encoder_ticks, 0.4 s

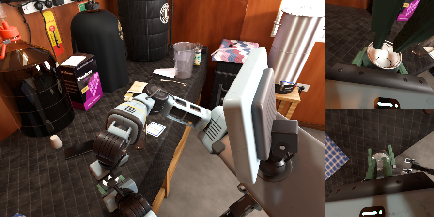R joints -29 147 79 85 -82 105 118, 578 -249 172, 10 -27 -96, -94 -34 -1, 17. L joints 110 -7 -73 67 74 -33 -4, 588 -279 99, 28 -89 -37, -95 -30 0, 65. Torso joints 308. Camera 578 208 789, -32 -72 -61, -91 41 0
1722,3716,2947,3014,1111,3238,3388,17,3301,1965,1216,2808,2894,1675,1998,65,308

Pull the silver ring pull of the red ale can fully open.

1704,3665,2993,3022,1129,3196,3109,17,3299,1964,1213,2805,2894,1675,1995,59,307
